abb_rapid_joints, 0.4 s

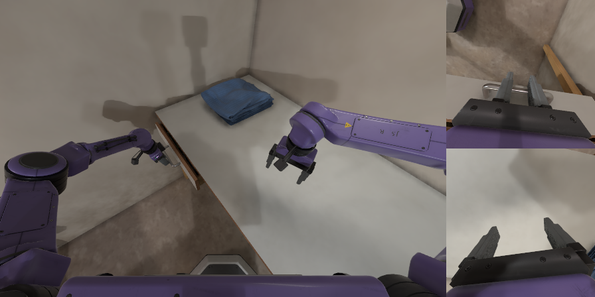R joints 120 59 65 126 73 99 -113, 401 -198 962, 0 0 -100, 56 83 0, 94. L joints 86 39 56 63 -49 -52 -28, 613 302 715, 14 -20 -97, 81 58 0, 32. Torso joints 717. Base. Head 0 52. Camera 126 1 1426, 62 0 -78, 0 -100 0
T_ROB_R: MoveAbsJ [120.4,59.3,64.9,126.5,72.9,98.9,-113.1], vmax, fine, tool0;
T_ROB_R: g_MoveTo 93.7;
T_ROB_L: MoveAbsJ [85.6,39.3,55.9,62.5,-49.0,-52.4,-28.3], vmax, fine, tool0;
T_ROB_L: g_MoveTo 32.4;
Set_torso [716.7];
Set_base [0.0,0.0,0.0];
Set_head [-0.1,51.6];

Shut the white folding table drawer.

T_ROB_R: MoveAbsJ [120.4,59.4,64.8,126.5,72.8,98.9,-113.2], vmax, fine, tool0;
T_ROB_L: MoveAbsJ [85.6,38.6,56.0,62.1,-48.9,-52.3,-28.2], vmax, fine, tool0;
Set_head [0.0,51.6];
